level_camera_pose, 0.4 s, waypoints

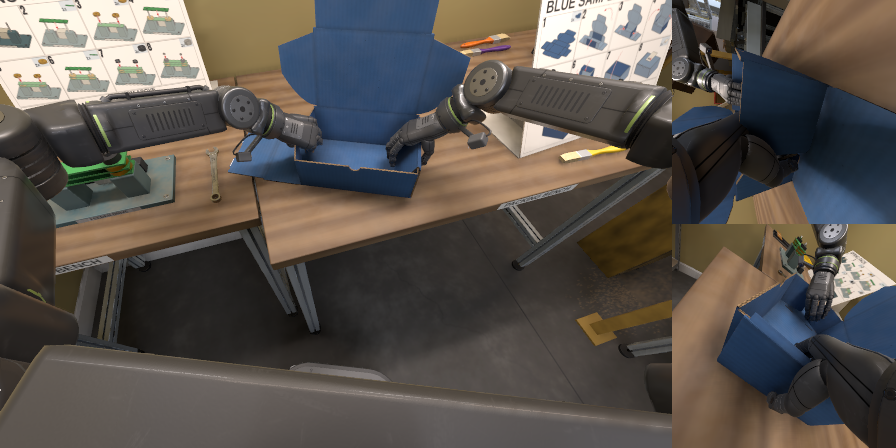R 158 433 434, 0 100 0, -98 0 22, 40, tips 13 19 103, 18 71 106, 3 71 105, -11 69 102, -23 68 92. L -61 439 493, 14 80 58, -97 -1 24, 0, tips 14 -29 103, 18 -38 104, 3 -39 103, -10 -39 102, -23 -39 92. Base. Head 6 57. Camera 464, 0 84 54, 100 0 0
R539608359500600500402500522040t500500500i500500500m500500500r500500500l500500500 L485610373514580558403499524000t500500500i500500500m500500500r500500500l500500500 B500500500 E500500

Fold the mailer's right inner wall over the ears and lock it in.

R539607359500600500402500522029t501510499i499494500m501492500r500498501l500498500 L485611373515579560403500524000t503472485i497517491m501507496r500502499l500501500
